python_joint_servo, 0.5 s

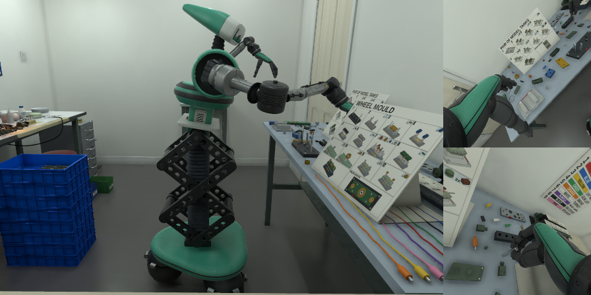R joints 77 51 -69 97 38 -79 69, 626 -268 918, 10 -4 -99, 91 -41 11, 0, tips 15 38 124, 24 55 125, 6 51 125, -10 42 58, -22 41 53. L joints 135 105 -83 131 103 -91 15, 337 350 1126, 1 0 -100, -97 26 -1, 96, tips 15 12 123, 21 -106 124, 4 -106 125, -13 -107 122, -28 -104 102. Torso joints 223. Base. Camera 65 -1418 1164, 1 97 -26, 100 -1 2
right.servo_j([1.344, 0.898, -1.197, 1.699, 0.655, -1.372, 1.204])
right.gripper.move(0.000)
right.move_thumb(0.015, 0.038, 0.124)
right.move_index(0.024, 0.055, 0.125)
right.move_middle(0.006, 0.051, 0.125)
right.move_ring(-0.010, 0.042, 0.058)
right.move_little(-0.022, 0.041, 0.053)
left.servo_j([2.354, 1.838, -1.448, 2.294, 1.794, -1.589, 0.259])
left.gripper.move(0.096)
left.move_thumb(0.015, 0.012, 0.123)
left.move_index(0.021, -0.106, 0.124)
left.move_middle(0.004, -0.106, 0.125)
left.move_ring(-0.013, -0.107, 0.122)
left.move_little(-0.028, -0.104, 0.102)
torso.move(0.223)
base.move(0.000, 0.000, 0.000)

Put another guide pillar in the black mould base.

right.servo_j([1.286, 0.983, -1.219, 2.110, 0.632, -1.524, 1.351])
right.move_thumb(0.016, 0.045, 0.122)
right.move_index(0.023, 0.050, 0.123)
right.move_middle(0.006, 0.049, 0.124)
right.move_ring(-0.010, 0.043, 0.056)
right.move_little(-0.022, 0.042, 0.051)
left.servo_j([2.352, 1.840, -1.451, 2.296, 1.791, -1.586, 0.258])
torso.move(0.224)
